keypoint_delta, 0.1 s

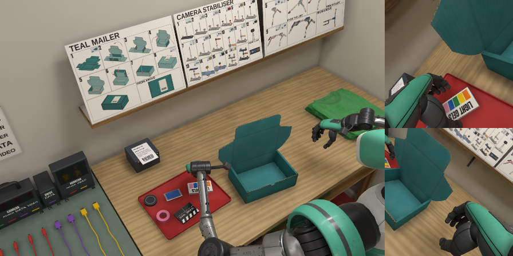R 503 1002 1036, -12 99 1, -63 -9 77, 33, tips 15 23 125, 21 71 126, 4 71 125, -13 72 122, -27 74 109. L 11 1125 944, 0 100 0, 13 0 -99, 73, tips 15 -3 124, 21 -91 126, 4 -91 125, -13 -92 122, -27 -93 108. Base. Camera 2019, -1 66 75, 100 2 0

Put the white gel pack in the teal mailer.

R500500500503500497497500504t500500500i500501500m500500500r500500500l500500500 L500525500500501496499500505t500501500i500500500m500500500r500500500l500501500 B500500500
